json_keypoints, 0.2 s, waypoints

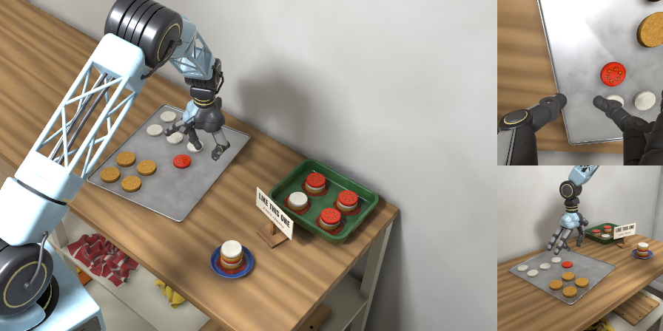R 738 308 941, 0 1 -100, -20 98 1, 43, tips 0 -34 176, 30 125 157, 0 32 178, -30 124 157. Base. Camera -40 -786 2195, 46 54 -70, 76 -64 1
{"arm": {"points": [738.1, 306.8, 1060.7, 744.7, 277.2, 940.4, 732.2, 339.2, 941.1], "thumb": [0.0, -34.4, 175.6], "index": [30.3, 124.8, 156.6], "middle": [0.0, 32.1, 178.1], "ring": [-30.3, 124.2, 156.8]}, "base": [0.0, 0.0, 0.000]}

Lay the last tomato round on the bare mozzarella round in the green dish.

{"arm": {"points": [707.5, 349.6, 1052.5, 713.1, 319.8, 932.1, 702.7, 382.6, 932.9], "thumb": [0.0, -34.6, 175.5], "index": [30.3, 124.4, 156.6], "middle": [0.0, 32.4, 177.5], "ring": [-30.3, 124.4, 156.6]}}
